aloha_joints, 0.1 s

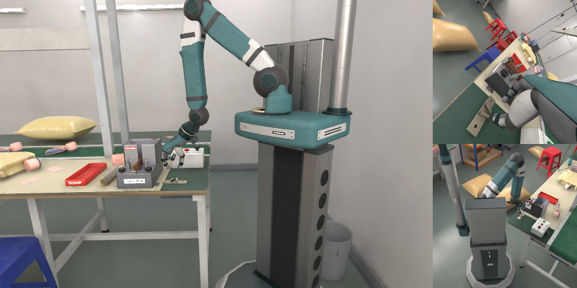R joints 60 40 144 -42 -16, 251 -322 72, -13 -12 -98, 68 -73 0, 17, tips 16 25 124, 16 71 125, 6 43 74. Torso joints 667. Base. Camera 787 543 419, -64 -72 -25, -74 67 -2
[1.048, 0.702, 2.513, -0.739, -0.285, 0.18, 0.016, 0.025, 0.124, 0.016, 0.071, 0.125, 0.006, 0.043, 0.074, 0.667, 0.000, 0.000, 0.000]

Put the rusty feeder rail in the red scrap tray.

[1.048, 0.639, 2.531, -0.692, -0.285, 0.21, 0.015, 0.022, 0.125, 0.015, 0.072, 0.126, 0.006, 0.044, 0.075, 0.667, 0.000, 0.000, 0.000]
